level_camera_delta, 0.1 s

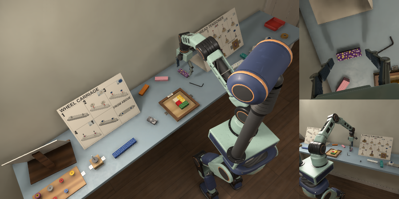R 131 1170 1142, 1 100 1, 66 0 -75, 114. Base. Camera 1217, -8 79 60, 99 10 0

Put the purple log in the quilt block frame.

R499516500 B500500500
